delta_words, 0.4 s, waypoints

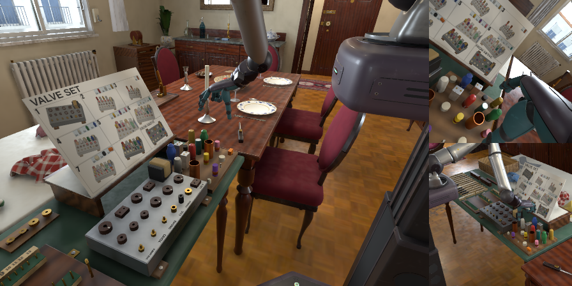R 8 328 823, -13 99 5, -91 -14 39, 96, tips 15 -10 124, 24 103 125, 6 105 125, -10 40 66, -21 39 60. Base. Camera 558, 1 49 87, 100 -2 0

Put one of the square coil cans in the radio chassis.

R left 34 down 26 near 17 tipaway 0 close 39t500522501i500478501m500478500r500500500l500500500
